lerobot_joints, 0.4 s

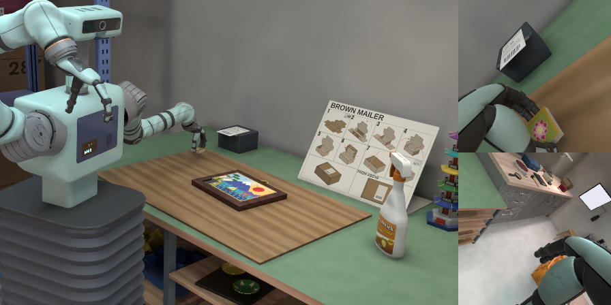R joints 28 134 3 96 154 -90 42, 362 -391 536, 0 0 -100, 100 0 0, 81, tips 13 -10 103, 18 89 104, 3 90 105. L joints -29 40 72 70 54 -74 34, -32 821 49, 0 0 -100, -8 -100 0, 40, tips 13 -13 104, 18 -65 105, 3 -66 105. Torso joints 316. Base. Camera 1137 -1366 874, -40 86 -32, 90 44 5
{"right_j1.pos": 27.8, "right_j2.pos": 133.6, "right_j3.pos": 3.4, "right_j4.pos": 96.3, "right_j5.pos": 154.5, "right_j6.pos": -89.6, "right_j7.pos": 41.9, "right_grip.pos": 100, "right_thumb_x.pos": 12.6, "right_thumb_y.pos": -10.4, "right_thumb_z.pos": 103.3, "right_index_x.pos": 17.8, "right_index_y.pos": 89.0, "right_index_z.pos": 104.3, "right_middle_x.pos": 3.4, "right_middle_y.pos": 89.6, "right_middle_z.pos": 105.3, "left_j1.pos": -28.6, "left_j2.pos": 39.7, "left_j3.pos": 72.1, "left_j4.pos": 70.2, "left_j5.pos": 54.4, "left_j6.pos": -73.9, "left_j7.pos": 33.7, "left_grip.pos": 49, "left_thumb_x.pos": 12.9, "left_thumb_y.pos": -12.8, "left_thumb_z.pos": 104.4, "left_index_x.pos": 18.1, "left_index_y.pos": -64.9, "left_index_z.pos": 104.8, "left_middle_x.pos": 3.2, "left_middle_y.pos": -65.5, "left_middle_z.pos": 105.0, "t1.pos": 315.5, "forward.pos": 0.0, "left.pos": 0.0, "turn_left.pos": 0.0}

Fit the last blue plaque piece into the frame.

{"right_j1.pos": 27.8, "right_j2.pos": 133.6, "right_j3.pos": 3.4, "right_j4.pos": 96.3, "right_j5.pos": 154.5, "right_j6.pos": -89.6, "right_j7.pos": 41.9, "right_grip.pos": 100, "right_thumb_x.pos": 12.6, "right_thumb_y.pos": -10.3, "right_thumb_z.pos": 103.3, "right_index_x.pos": 17.8, "right_index_y.pos": 89.0, "right_index_z.pos": 104.3, "right_middle_x.pos": 3.4, "right_middle_y.pos": 89.6, "right_middle_z.pos": 105.3, "left_j1.pos": -32.0, "left_j2.pos": 37.8, "left_j3.pos": 71.8, "left_j4.pos": 74.3, "left_j5.pos": 68.8, "left_j6.pos": -73.9, "left_j7.pos": 15.5, "left_grip.pos": 31, "left_thumb_x.pos": 13.1, "left_thumb_y.pos": -23.5, "left_thumb_z.pos": 103.2, "left_index_x.pos": 17.9, "left_index_y.pos": -58.7, "left_index_z.pos": 104.0, "left_middle_x.pos": 3.3, "left_middle_y.pos": -60.7, "left_middle_z.pos": 104.1, "t1.pos": 315.5, "forward.pos": -0.2, "left.pos": 0.0, "turn_left.pos": 0.0}
